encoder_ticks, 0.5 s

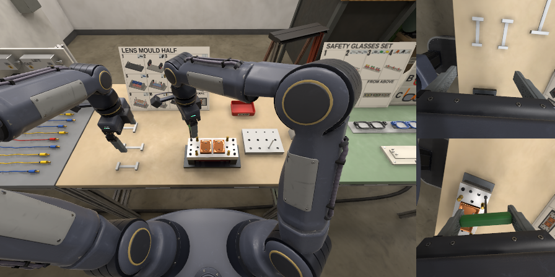R joints -39 41 3 79 -18 74 112, 433 69 181, 0 0 -100, 90 44 0, 83. L joints 0 6 -1 106 -21 69 -82, 388 279 187, 0 0 -100, 100 0 0, 110. Torso joints 513. Base. Head 0 55. Camera 44 1 656, 57 0 -82, 0 -100 0
1606,2517,2085,2949,1848,2890,3327,83,2044,2118,2041,3249,1805,2838,1111,110,513,0,0,2048,2048,2674

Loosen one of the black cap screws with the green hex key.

1678,2525,2200,2952,1773,2906,2822,70,2044,2118,2042,3249,1805,2838,1111,110,513,0,0,2048,2048,2674
